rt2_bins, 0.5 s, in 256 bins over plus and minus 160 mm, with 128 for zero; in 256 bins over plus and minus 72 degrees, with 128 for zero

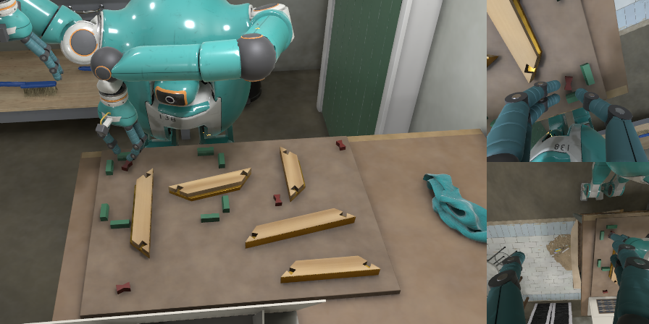R 291 -330 270, 0 0 -100, 0 100 0, 126, tips 0 -75 146, 12 74 147, -12 74 147. L 334 -141 71, 2 0 -100, -42 -91 -1, 22, tips 0 20 145, 12 -19 147, -12 -19 147. Base. Camera 1339 38 950, -73 7 -68, 10 100 0

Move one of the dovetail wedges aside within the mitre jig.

0 128 128 128 128 128 128 0 128 128 128 128 128 128 128 128 128 128 128 103 128 128 128 210 128 128 128 128 128 128 128 128 128 128 128 128
